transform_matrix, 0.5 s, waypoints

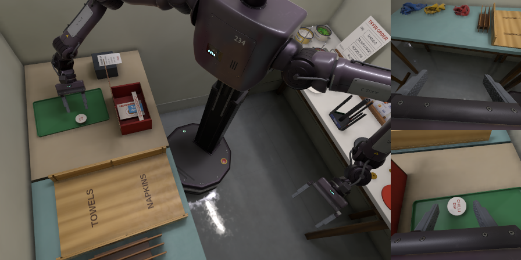R 459 -477 79, 37 56 -74, 84 -55 0, 67. L 259 537 247, 77 -24 -59, -38 -92 -13, 110. Base. Camera 706 216 1077, -46 -19 -87, -60 79 15
right matrix: 0.405 0.837 0.368 0.459 0.623 -0.547 0.559 -0.477 0.669 0.003 -0.743 0.079; gripper: 0.067
left matrix: 0.514 -0.381 0.769 0.259 -0.322 -0.916 -0.238 0.537 0.795 -0.125 -0.594 0.247; gripper: 0.110
base: 0.000 0.000 0.000

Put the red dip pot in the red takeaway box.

right matrix: 0.401 0.842 0.362 0.466 0.627 -0.540 0.562 -0.465 0.668 0.002 -0.744 0.044
left matrix: 0.513 -0.381 0.769 0.259 -0.322 -0.916 -0.238 0.538 0.795 -0.125 -0.593 0.247
